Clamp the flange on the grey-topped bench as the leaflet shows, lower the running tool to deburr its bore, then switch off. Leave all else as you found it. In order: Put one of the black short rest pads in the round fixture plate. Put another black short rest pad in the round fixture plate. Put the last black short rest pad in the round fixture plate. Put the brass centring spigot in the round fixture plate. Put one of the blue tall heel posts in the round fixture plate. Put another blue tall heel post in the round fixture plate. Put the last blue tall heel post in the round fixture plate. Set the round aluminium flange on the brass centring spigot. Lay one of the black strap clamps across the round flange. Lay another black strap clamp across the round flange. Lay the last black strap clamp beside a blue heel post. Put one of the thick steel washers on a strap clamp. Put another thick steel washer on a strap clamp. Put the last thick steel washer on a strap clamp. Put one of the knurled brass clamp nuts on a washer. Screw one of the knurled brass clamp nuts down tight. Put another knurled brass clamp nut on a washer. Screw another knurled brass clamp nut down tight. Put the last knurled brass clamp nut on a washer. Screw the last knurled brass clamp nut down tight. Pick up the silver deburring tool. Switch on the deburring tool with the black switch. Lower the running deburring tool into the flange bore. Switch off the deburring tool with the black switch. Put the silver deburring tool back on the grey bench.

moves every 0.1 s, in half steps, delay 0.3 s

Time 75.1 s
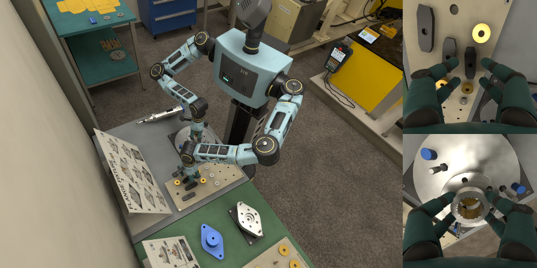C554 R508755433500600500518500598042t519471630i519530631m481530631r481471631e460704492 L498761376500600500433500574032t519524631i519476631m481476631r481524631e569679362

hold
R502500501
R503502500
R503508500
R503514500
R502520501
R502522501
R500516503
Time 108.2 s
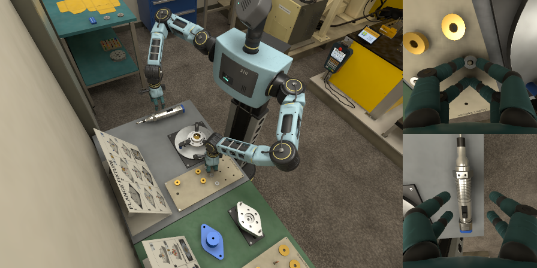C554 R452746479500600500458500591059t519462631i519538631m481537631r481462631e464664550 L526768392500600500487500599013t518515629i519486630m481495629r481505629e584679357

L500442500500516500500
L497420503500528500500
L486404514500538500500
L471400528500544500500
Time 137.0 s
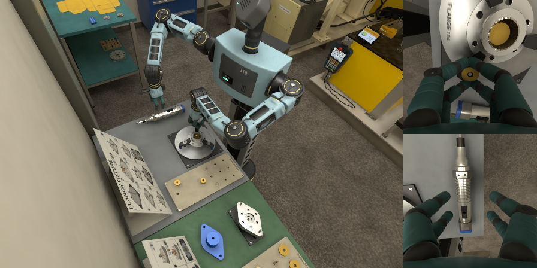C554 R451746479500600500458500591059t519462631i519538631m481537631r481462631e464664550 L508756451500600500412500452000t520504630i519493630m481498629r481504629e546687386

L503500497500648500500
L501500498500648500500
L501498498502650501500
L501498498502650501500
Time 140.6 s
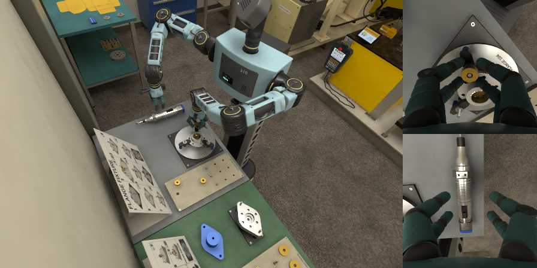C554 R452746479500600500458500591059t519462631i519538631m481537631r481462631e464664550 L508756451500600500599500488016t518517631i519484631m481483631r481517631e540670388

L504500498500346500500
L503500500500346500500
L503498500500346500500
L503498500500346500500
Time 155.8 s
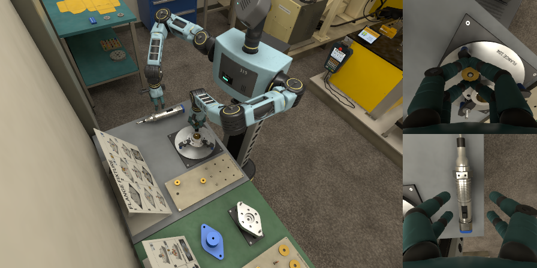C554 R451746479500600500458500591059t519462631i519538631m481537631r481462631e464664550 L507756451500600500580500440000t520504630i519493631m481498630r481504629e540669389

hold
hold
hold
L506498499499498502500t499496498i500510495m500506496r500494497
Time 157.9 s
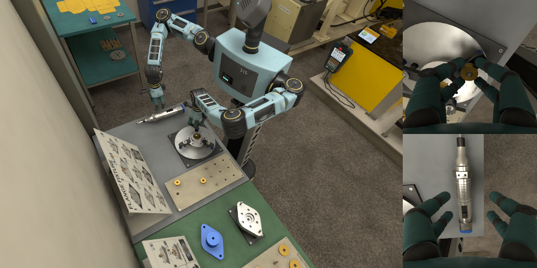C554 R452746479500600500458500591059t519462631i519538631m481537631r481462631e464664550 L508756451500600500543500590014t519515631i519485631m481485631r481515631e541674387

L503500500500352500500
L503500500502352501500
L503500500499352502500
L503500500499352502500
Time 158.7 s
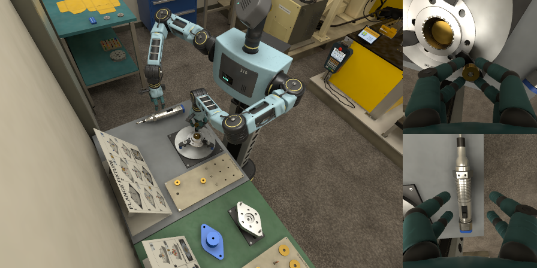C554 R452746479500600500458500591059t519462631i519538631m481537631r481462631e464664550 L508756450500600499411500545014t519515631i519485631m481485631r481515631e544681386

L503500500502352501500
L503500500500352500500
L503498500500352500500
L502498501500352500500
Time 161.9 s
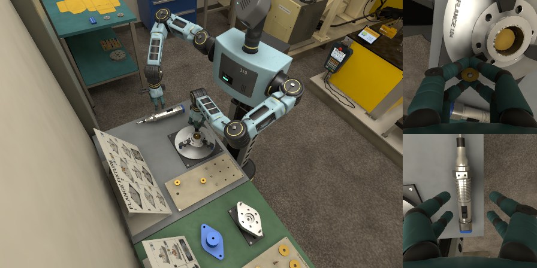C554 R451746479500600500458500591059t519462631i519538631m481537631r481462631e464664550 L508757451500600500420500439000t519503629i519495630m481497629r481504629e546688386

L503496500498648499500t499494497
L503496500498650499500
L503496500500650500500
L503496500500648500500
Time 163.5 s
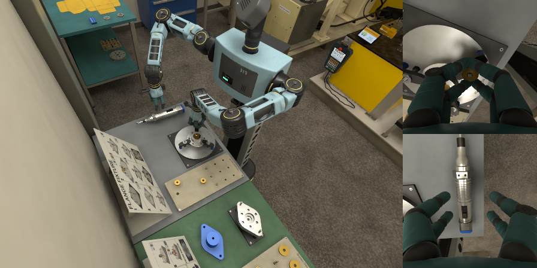C554 R451746479500600500458500591059t519462631i519538631m481537631r481462631e464664550 L508757450500600499578501563000t520501628i519493631m481498629r481506631e541672388

L504498501498650499500
L503498500498648499500
L504498501498648499500
L504498501501626498500
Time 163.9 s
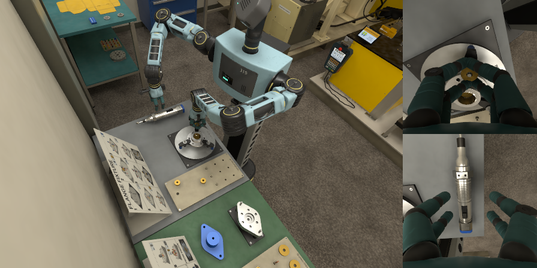C554 R452746479500600500458500591059t519462631i519538631m481537631r481462631e464664550 L508756450500600499599500490000t520499627i519491631m481501628r481508631e540669389

L503498503501584498500
hold
hold
L504498501499508502500r500479490
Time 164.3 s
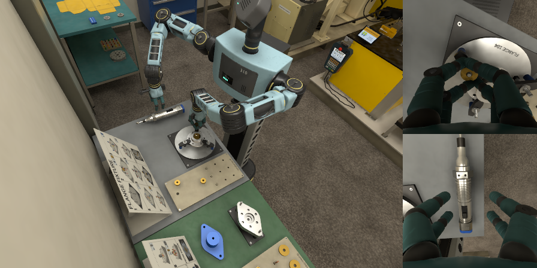C554 R451746479500600500458500591059t519462631i519538631m481537631r481462631e464664550 L508756450500600500571500430000t520498626i519489632m481503626r481511632e540668389

Lt498499500m500504498
hold
hold
Lt499501500i500518491m500502498r500481491
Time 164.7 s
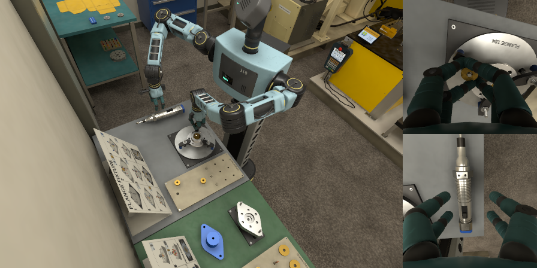C554 R452746479500600500458500591059t519462631i519538631m481537631r481462631e464664550 L508756450500600500566500425000t520498626i519489632m481504626r481512632e539668389

Lt499508503i500508495m500493502r500490495
Lt499516504i500497498m500483504r500501498
Lt499519505i500492500m500480506r500505499
Lt499517504i500492500m500477506
Li500494500m500474507
Lt499502500m500473506
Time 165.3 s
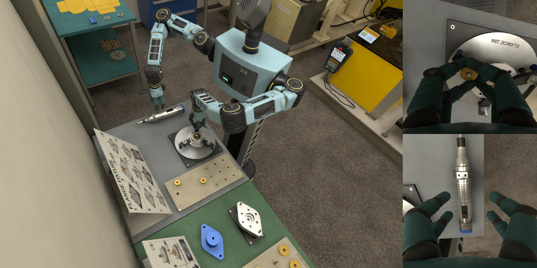C554 R452746479500600500458500591059t519462631i519538631m481537631r481462631e464664550 L508756450500600499565500424002t520506629i519488631m481502625r481513632e540668389

Li500499500m500479504
L503484500500496500500i500501500m500498501
L504458495500488500500m500507500
L505440481500464500500m500510499
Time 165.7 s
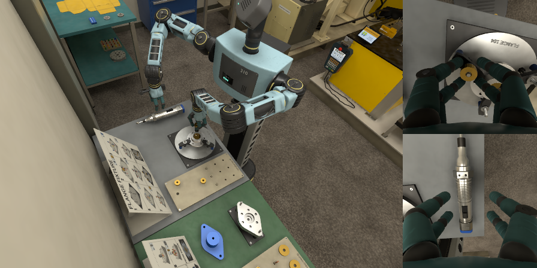C554 R451746479500600500458500591059t519462631i519538631m481537631r481462631e464664550 L508756451500600499565500424020t519518631i519481631m481478632r481517631e539668390

L507438457500430500500
L509450430500402500500
L513468409500384500500
L515482398500376500500
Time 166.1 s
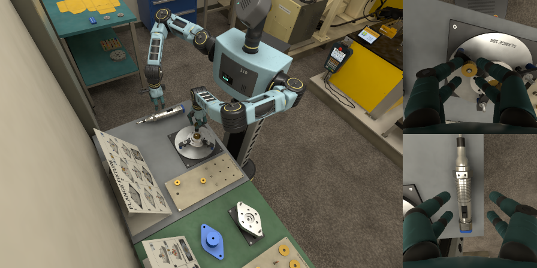C554 R452746479500600500458500591059t519462631i519538631m481537631r481462631e464664550 L508752450500600500569500428019t518517631i519482631m481480632r481517631e540665388

L516492393500374500500
L514496392500372500500
L514498392500372500500
L514500392500372500500
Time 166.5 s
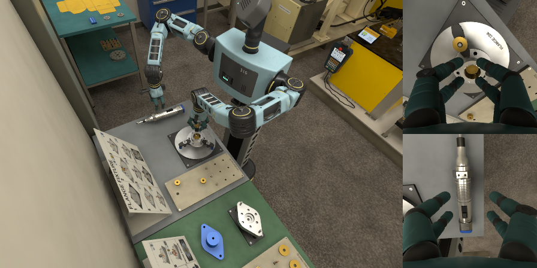C554 R452746479500600500458500591059t519462631i519538631m481537631r481462631e464664550 L509745436500600500598500483019t518517631i519483631m481483632r481517631e549661376

L514500392500372500500
L514500392500372500500
L514500392500372500500
L514500392500372500500
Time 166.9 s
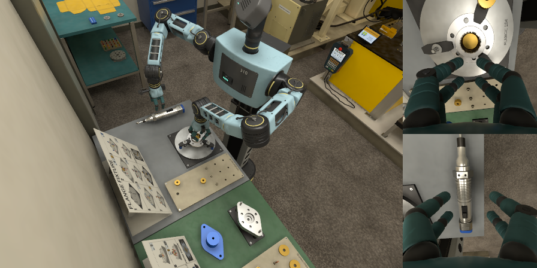C554 R452746479500600500458500591059t519462631i519538631m481537631r481462631e464664550 L511745420500600500588500548019t518517631i519483631m481483631r481517631e560660366

L515500391500374500500
L515500391498374499500e563496471
L517500392498374499500e558496478
L516504393498372499500e552498481
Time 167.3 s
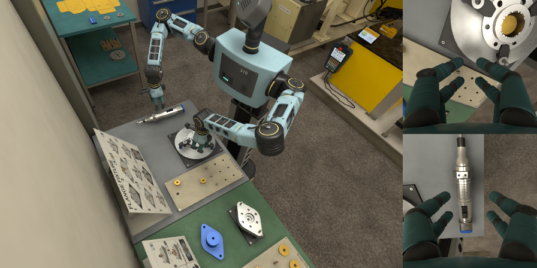C554 R452746479500600500458500591059t519462631i519538631m481537631r481462631e464664550 L513745403500600501538499593019t518517631i519483631m481483631r481517631e571660360

L514512395497372500500
L512528404499372502500
L511554418500372500500
L509572440500376500500
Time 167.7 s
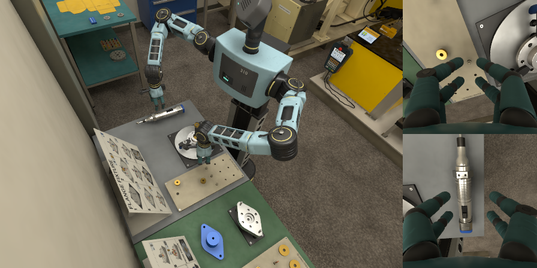C554 R452746479500600500458500591059t519462631i519538631m481537631r481462631e464664550 L515746387500600501472499596019t518517631i519483631m481483631r481517631e580660356

L506582461500384500500
L507570479497408500500
L504546493497442500500
L504522498
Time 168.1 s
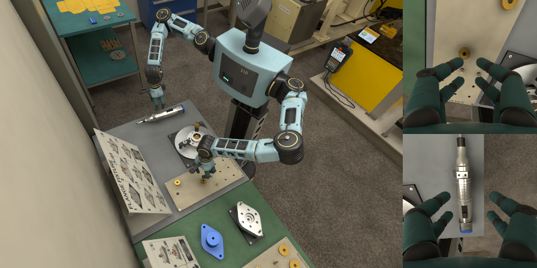C554 R452746479500600500458500591059t519462631i519538631m481537631r481462631e464664550 L516754374500600501418499558019t518517631i519483631m481483631r481517631e582666356

hold
hold
hold
hold
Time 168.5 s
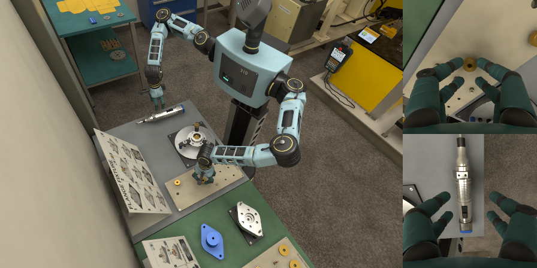C554 R452746479500600500458500591059t519462631i519538631m481537631r481462631e464664550 L516761373500600500404500529019t518517631i519483631m481483631r481517631e581669356

L503516500t500499500i500501500
L502530501502500501500e489512504
L502538501
L502534501
L503522500
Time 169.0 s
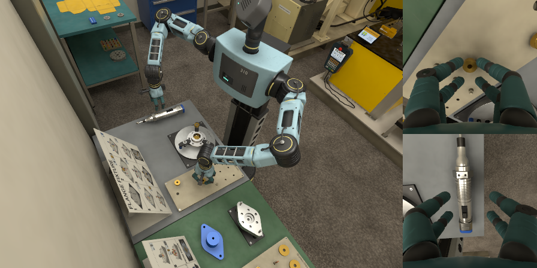C554 R452746479500600500458500591059t519462631i519538631m481537631r481462631e464664550 L516762372500600500404500528018t518517631i519483631m481483631r481517631e581670356

L503512500
hold
hold
hold
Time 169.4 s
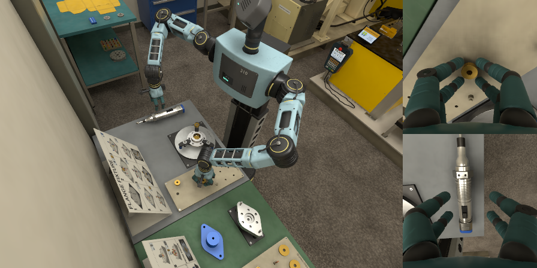C554 R452746479500600500458500591059t519462631i519538631m481537631r481462631e464664550 L516767372500600500404500528017t518516631i519483631m481483631r481517631e580672357

Lt500495500i500505500m500506500r500494500
hold
Lt500495500i500505500m500506500r500494500
Lt500495500i500505500m500506500r500494500
Lt500495500i500505500m500506500r500494500
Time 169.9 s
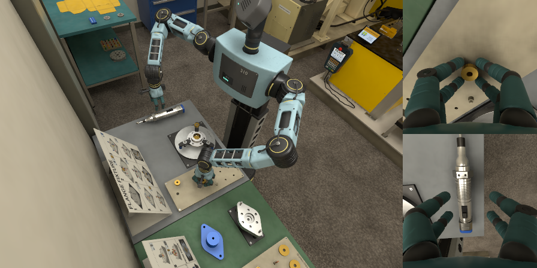C554 R452746479500600500458500591059t519462631i519538631m481537631r481462631e464664550 L516767373500600500404500528013t518514631i519485631m481485632r481515631e580672357

Lt500495500i500505500m500506500r500494500
Lt500495500i500501500m500506500r500499500
Lt500497498i500506497m500507496r500493496
Lt500493496i500512494m500513493r500488493
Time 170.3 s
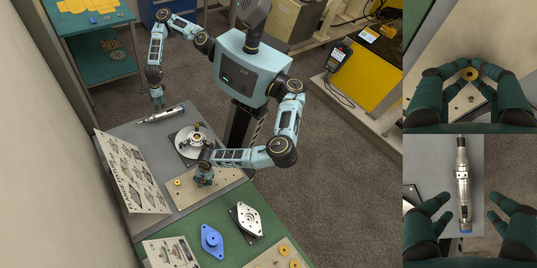C554 R452746479500600500458500591059t519462631i519538631m481537631r481462631e464664550 L516767373500600500404500528003t518509631i519490631m481491632r481509632e580672357

Lt500491494i500517491m500516490r500483490
L503496500500498500500r500484492
L503476500500488500500t500491496m500515492
L503452503500474500500
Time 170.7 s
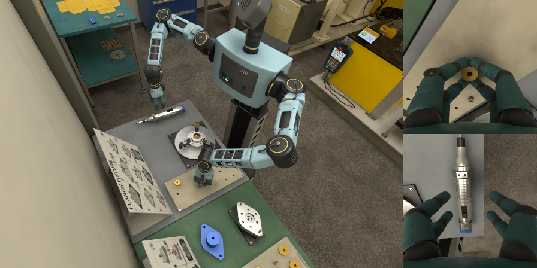C554 R452746479500600500458500591059t519462631i519538631m481537631r481462631e464664550 L516767373500600500404500528000t519507631i519492631m481493631r481507631e580672357

L498422509500446500500
L493398521500420500500
L480394546500396500500
L468404573501382498500i500514493e468454510
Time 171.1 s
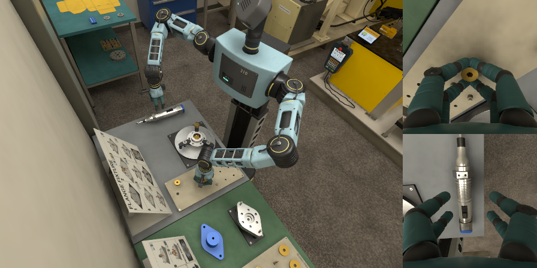C554 R452746479500600500458500591059t519462631i519538631m481537631r481462631e464664550 L516764373500600500402500521000t519505630i519493630m481495630r481506630e581669356

L455432601501374498500e438468521
L446460622501370498500
L441482633501370498500
L438492638501370498500
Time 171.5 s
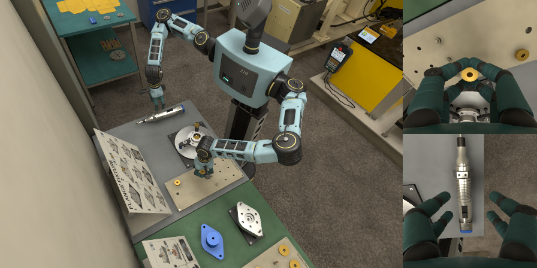C554 R452746479500600500458500591059t519462631i519538631m481537631r481462631e464664550 L513749379499600500405499469000t519505630i519493630m481495630r481506630e578662357

L440498638502370501500
L442498636502372501500
L446504624502380501500
L452510611502392501500
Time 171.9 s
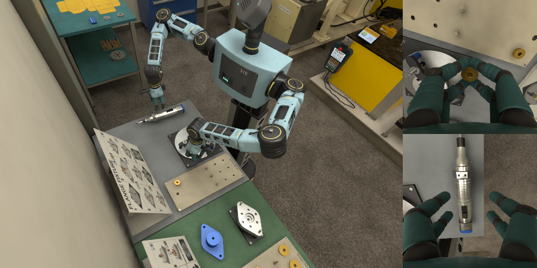C554 R451746479500600500458500591059t519462631i519538631m481537631r481462631e464664550 L503745399500600500446500416000t519505630i519493630m481495630r481506630e563663364

L464522584502412501500
L476530560502430501500
L488526534500454503500
hold
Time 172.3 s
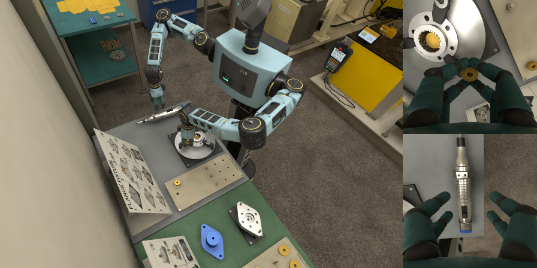C554 R452746479500600500458500591059t519462631i519538631m481537631r481462631e464664550 L495746418501600500505500400000t519505630i519493630m481495630r481506630e550666374

hold
hold
hold
hold
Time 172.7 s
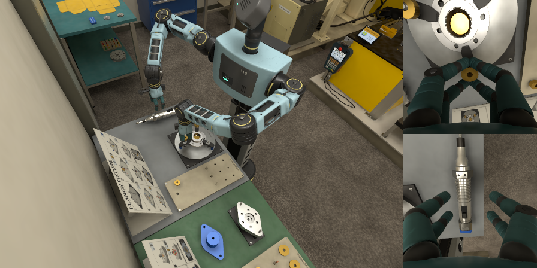C554 R452746479500600500458500591059t519462631i519538631m481537631r481462631e464664550 L492750424500600500530500404000t519505630i519493630m481495630r481506630e548669377

L503500500
L503502497
L503508497
L503516500
L503524500
L503530500500508500500
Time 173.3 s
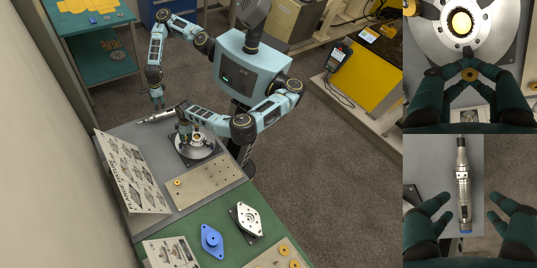C554 R452746479500600500458500591059t519462631i519538631m481537631r481462631e464664550 L492751424500600500530500405000t519505630i519493630m481495630r481506630e548669377

L503524500500544500500
L503514500500588500500
L503504500500622500500
L503500500500640500500
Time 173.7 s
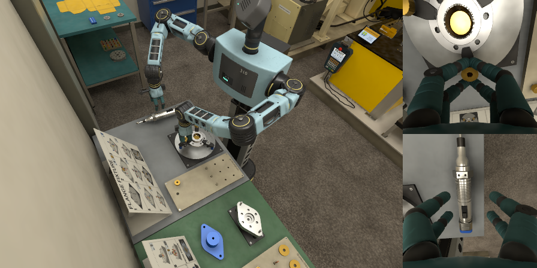C554 R452746479500600500458500591059t519462631i519538631m481537631r481462631e464664550 L492754423500600500528500404000t519505630i519493630m481495630r481506630e547671378

L503500500500648500500
L503500500500650500500
L504500498500652500500
L504500498499652502500e497492503
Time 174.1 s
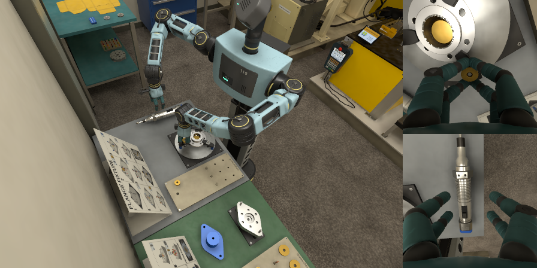C554 R452746479500600500458500591059t519462631i519538631m481537631r481462631e464664550 L492756423500600500469500405000t519505630i519493630m481495630r481506630e547671378

L504500498499652502500
L504500498499652502500
L504500498500650500500
L504500498500650500500
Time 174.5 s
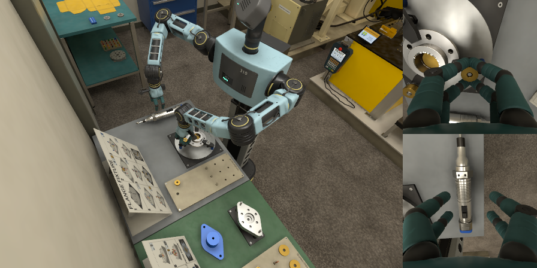C554 R451746479500600500458500591059t519462631i519538631m481537631r481462631e464664550 L492756424500600500410500456000t519505630i519493630m481495630r481506630e547671379

L503500500500652500500
L501498498500652500500
L501498498502652501500
L501498498502652501500
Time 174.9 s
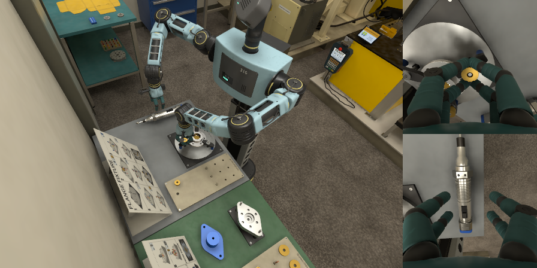C554 R452746479500600500458500591059t519462631i519538631m481537631r481462631e464664549 L492756424500600500406500533000t519505630i519493630m481497629r481504630e547670379

L501498498502652501500
L501500498499652502500
L502500501499652502500
L502500501500652500500
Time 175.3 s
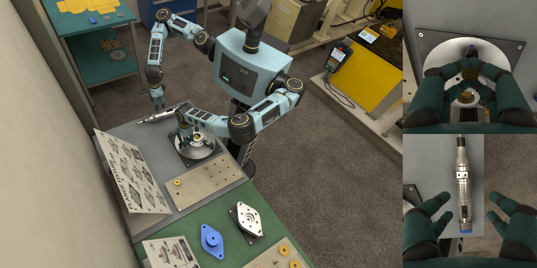C554 R452746479500600500458500591059t519462631i519538631m481537631r481462631e464664549 L492756423500600500449500586000t519505630i519493630m481497629r481504630e547670379

L502498501500652500500
L503498500500652500500
L503498500500650500500
L503498500500650500500
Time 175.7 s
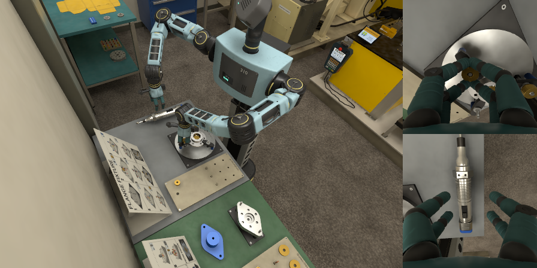C554 R452746479500600500458500591059t519462631i519538631m481537631r481462631e464664550 L492756423500600500536500593000t519503629i519495629m481498629r481504630e546670379

L504498501500650500500r500486493
L504498501500652500500
L504498501500652500500
L503498500500644500500
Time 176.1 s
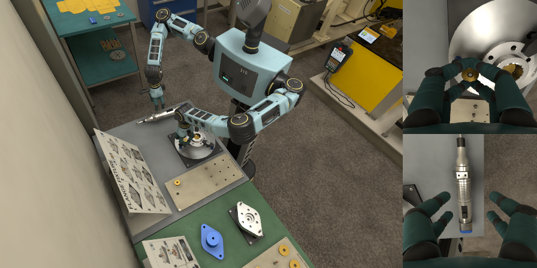C554 R451746479500600500458500591059t519462631i519538631m481537631r481462631e464664550 L492756423500600500592500540000t520503629i519495629m481498629r481504630e546670379

L503498500500608500500
hold
hold
hold
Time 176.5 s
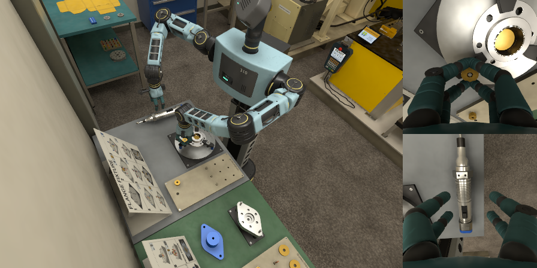C554 R451746479500600500458500591059t519462631i519538631m481537631r481462631e464664550 L492756423500600500593500464000t520502629i519495629m481497629r481504630e546670379

hold
hold
Lm500512494r500487493
Lt499499499i500507497m500506497r500492496
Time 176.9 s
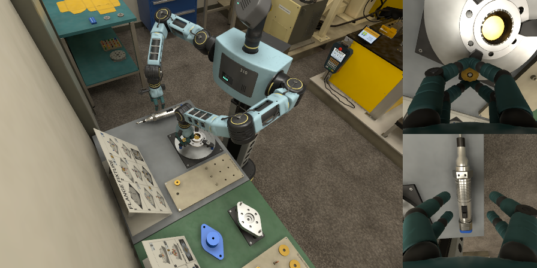C554 R452746479500600500458500591059t519462631i519538631m481537631r481462631e464664550 L492756423500600500585500447000t520502629i519495629m481497629r481504630e546670379

L503500500500498500500t499507501i500498500m500496500r500503499
L504498501500490500500t499512502i500491502m500488502r500510501
L504498501500454500500t499512502i500490502m500487502r500512501
L506498499500412500500t499510502i500489502m500487502r500512502e500496500
L503498500500376500500i500491501m500490501r500510501
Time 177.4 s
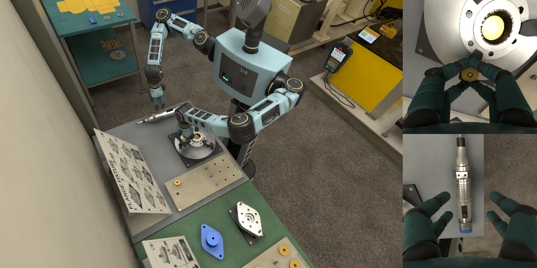C554 R452746479500600500458500591059t519462631i519538631m481537631r481462631e464664550 L492756423500600500585500448000t519507629i519493630m481495629r481506629e546670379

L503498500500356500500t500501500i500497500m500497500r500503500
L503498500500348500500t500499500i500501500m500501500r500499500
L504498501502344501500
L506498499500344500500
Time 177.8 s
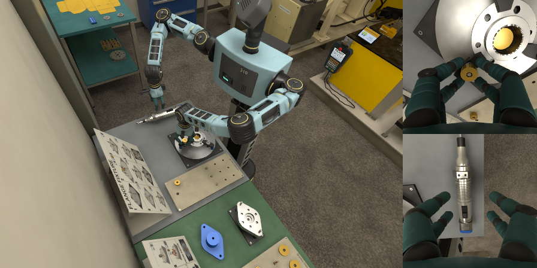C554 R452746479500600500458500591059t519462631i519538631m481537631r481462631e464664550 L492756423500600500600500498018t518517631i519483631m481482631r481518631e546669379

L504498501500344500500t500499500e500498500
L503498500500344500500
L503498500500344500500
L503500500500344500500
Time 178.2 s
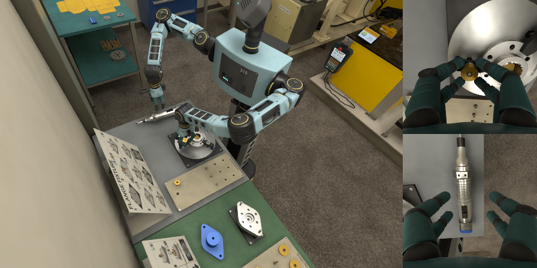C554 R452746479500600500458500591059t519462631i519538631m481537631r481462631e464664550 L492756423500600500576500565015t518516631i519485631m481484631r481515631e547670379

L503500500500344500500
L503500500500342500500
L503498500500342500500
L503498500498342499500
